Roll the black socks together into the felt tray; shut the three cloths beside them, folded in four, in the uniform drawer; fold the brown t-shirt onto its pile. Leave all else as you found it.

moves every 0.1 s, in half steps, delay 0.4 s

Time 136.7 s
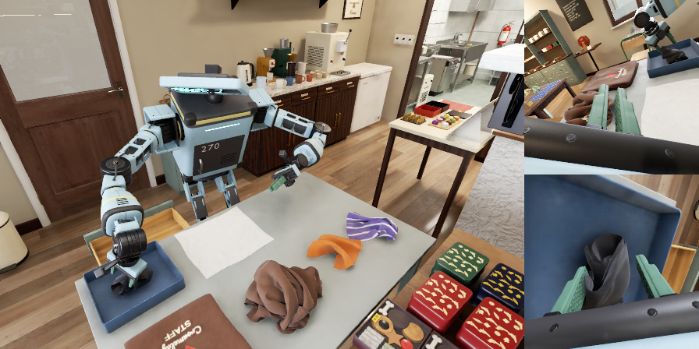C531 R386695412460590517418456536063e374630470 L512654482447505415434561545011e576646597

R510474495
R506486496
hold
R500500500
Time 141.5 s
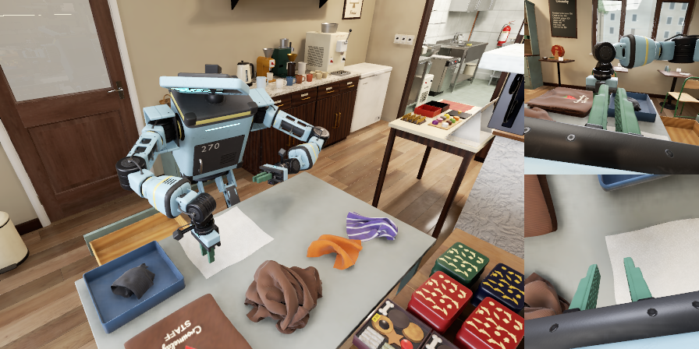C531 R454689428500600500435500576033e389628468 L493643483433482428426507567011e571650587

L478452494523522566500e478510466
L485454491525520568500e476512466
L489456483527522570500e472512466
L496462480527522572500e471512464
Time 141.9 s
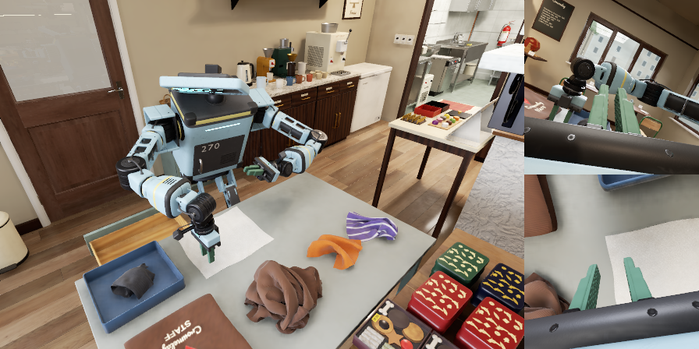C531 R454689428500600500435500576033e389628468 L486632483435462434443466575011e567652580

L500470474529520574500e469512464
L504480470530518574500e467512463
L507488466532518577500e465510463
L507504460534516577500e463510465
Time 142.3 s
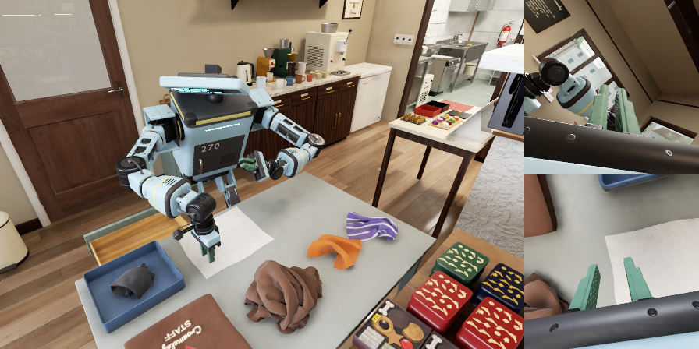C531 R454689428499600500435500576033e389628468 L483623481446446435478434572011e563653575

L509516459534514577500e463508465
L509528457536510575500e462506467
L512542453539506573500e462506467
L514552453539504573500e464502469
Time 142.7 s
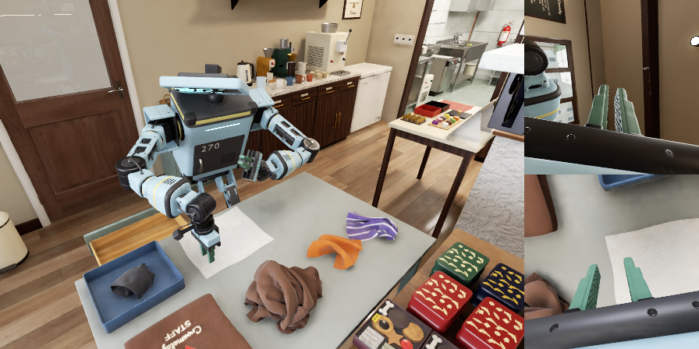C531 R454690428499600500435500576033e389629468 L483619475470438428532422554011e556656567

L515564455539500571500e468500474
L519572457539496569500e470496476
L525578460539490567500e474494478
L533582466539486567500e477492480
